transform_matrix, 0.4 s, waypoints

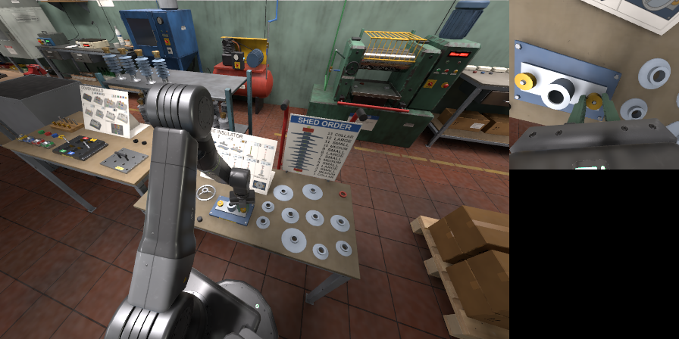R 125 -446 43, 0 0 -100, -84 -54 0, 29. Base. Head -62 45. Camera -132 -75 763, 33 -63 -71, -89 -46 0
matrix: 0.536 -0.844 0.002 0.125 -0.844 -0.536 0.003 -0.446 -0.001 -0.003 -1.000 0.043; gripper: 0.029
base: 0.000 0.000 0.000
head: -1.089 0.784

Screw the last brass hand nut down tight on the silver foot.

matrix: 0.662 -0.750 -0.006 0.125 -0.750 -0.662 -0.001 -0.447 -0.003 0.005 -1.000 0.044; gripper: 0.044
head: -1.082 0.785
